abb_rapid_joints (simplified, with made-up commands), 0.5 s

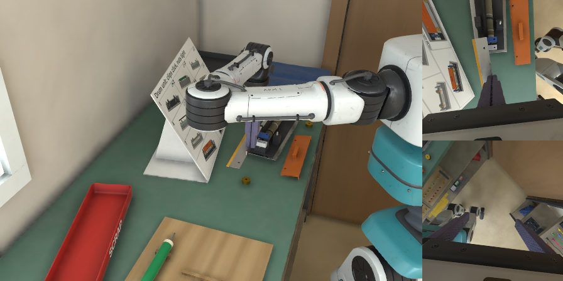R joints -1 114 34 121 -52 102 -136, 290 -331 321, 0 0 -100, 0 -100 0, 128. L joints 100 86 -102 129 89 -88 6, 324 356 101, 0 0 -100, -60 -80 0, 2. Torso joints 363. Base. Camera -620 752 782, 80 -24 -55, -28 -96 1
T_ROB_R: MoveAbsJ [-0.9,113.9,34.2,121.5,-51.5,102.3,-136.4], v10, fine, tool0;
T_ROB_R: g_MoveTo 128.0;
T_ROB_L: MoveAbsJ [100.1,85.8,-102.1,129.5,89.2,-87.7,6.4], v10, fine, tool0;
T_ROB_L: g_MoveTo 2.3;
Set_torso [363.0];
Set_base [0.0,0.0,0.0];

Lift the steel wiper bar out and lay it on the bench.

T_ROB_R: MoveAbsJ [-1.0,114.0,34.2,121.4,-51.5,102.3,-136.5], v10, fine, tool0;
T_ROB_L: MoveAbsJ [100.9,106.8,-105.4,131.4,84.1,-88.5,-10.4], v300, fine, tool0;
T_ROB_L: g_MoveTo 0.2;
Set_base [-0.1,-0.1,0.0];
